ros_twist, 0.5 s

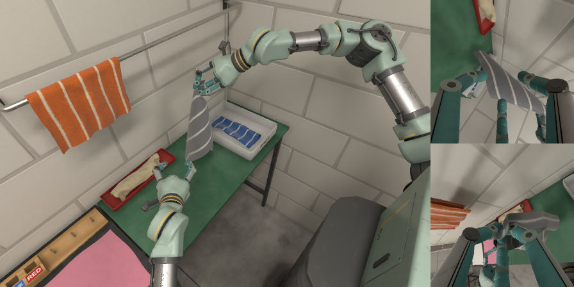R 698 -109 1224, 71 34 -61, -55 -28 -79, 0, tips 0 -9 147, 3 4 146, -6 3 148. L 647 86 1044, 65 -69 -33, 72 42 55, 60, tips 0 38 147, 33 -19 147, -33 -20 146. Base. Camera 260 355 1625, 44 -54 -72, -79 -61 -3

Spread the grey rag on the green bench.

right_twist: {linear: {x: -0.050, y: 0.004, z: 0.006}, angular: {x: -0.04, y: 0.09, z: 0.19}}
right_gripper: {position: 0.050}
right_thumb: {thumb_x: 0.000, thumb_y: 0.000, thumb_z: 0.000}
right_index: {index_x: 0.000, index_y: 0.000, index_z: 0.000}
right_middle: {middle_x: 0.000, middle_y: 0.000, middle_z: 0.000}
left_twist: {linear: {x: -0.013, y: -0.032, z: -0.031}, angular: {x: -0.32, y: 0.17, z: -0.16}}
left_gripper: {position: 0.060}
left_thumb: {thumb_x: 0.000, thumb_y: 0.000, thumb_z: 0.000}
left_index: {index_x: 0.000, index_y: 0.000, index_z: 0.000}
left_middle: {middle_x: 0.000, middle_y: 0.000, middle_z: 0.000}
cmd_vel: {linear: {x: 0.000, y: 0.000}, angular: {z: 0.000}}
